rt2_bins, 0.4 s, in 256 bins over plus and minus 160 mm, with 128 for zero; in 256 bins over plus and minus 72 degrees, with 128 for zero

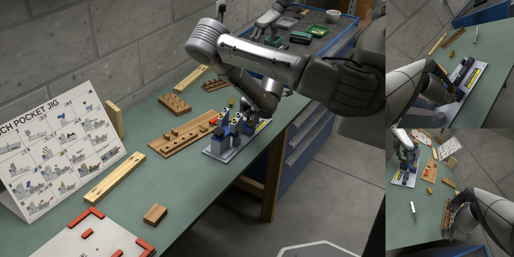R 609 -457 1057, 0 0 -100, 57 82 0, 51, tips 13 17 134, 25 85 136, 7 85 135, -11 44 71. L 460 -64 924, 1 0 -100, -88 48 0, 11, tips 15 -32 135, 16 -71 136, 7 -47 80, -11 -44 71. Base. Camera -51 1103 1806, 45 -67 -59, -83 -55 0

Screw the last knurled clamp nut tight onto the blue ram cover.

0 128 128 128 128 128 128 129 128 128 128 128 128 128 128 128 128 128 128 128 128 128 129 128 128 49 255 129 114 123 131 143 123 128 128 124 128 128 125 128 128 128
